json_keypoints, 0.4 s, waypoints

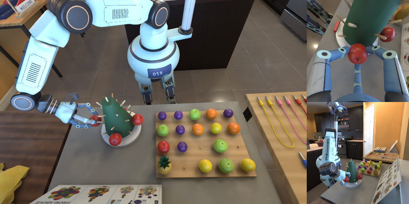R 311 -389 855, 16 69 -71, 93 -35 -12, 45, tips 0 -31 146, 26 15 146, -27 15 146. Base. Camera 721 -166 1426, -60 10 -80, 25 97 -7
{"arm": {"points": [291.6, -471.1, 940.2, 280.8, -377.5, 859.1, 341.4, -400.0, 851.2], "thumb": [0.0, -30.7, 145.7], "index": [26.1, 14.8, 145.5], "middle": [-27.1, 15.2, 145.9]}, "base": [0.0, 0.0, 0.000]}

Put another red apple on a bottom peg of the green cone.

{"arm": {"points": [293.2, -463.4, 933.1, 289.4, -372.4, 851.0, 336.1, -389.7, 845.0], "thumb": [0.0, -14.3, 139.8], "index": [7.0, 3.8, 137.5], "middle": [-6.4, 3.0, 136.3]}, "base": [0.0, 0.1, 0.000]}
